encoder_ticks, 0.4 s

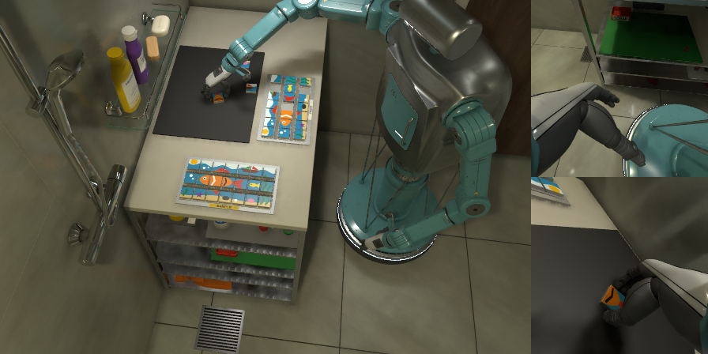R joints 97 45 -117 62 80 -31 36, 665 -399 825, 0 0 -100, 100 -10 0, 47, tips 15 16 125, 21 78 125, 4 79 125. L joints -8 18 -16 68 52 -36 1, 213 190 472, -42 -51 -75, -87 -3 50, 96, tips 15 12 123, 21 -106 124, 4 -106 125. Torso joints 262. Base. Camera 882 861 2219, -17 -52 -84, -95 31 0
3150,2563,717,2750,2958,1697,2454,47,15,16,125,21,78,125,4,79,125,1956,2249,1864,2816,2641,1634,2062,96,15,12,123,21,-106,124,4,-106,125,262,0,0,2048

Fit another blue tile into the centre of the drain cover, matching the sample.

3147,2562,717,2748,2957,1700,2455,41,15,22,124,21,73,125,4,74,125,1956,2249,1864,2816,2641,1634,2062,96,15,12,123,21,-106,124,4,-106,125,262,0,0,2048
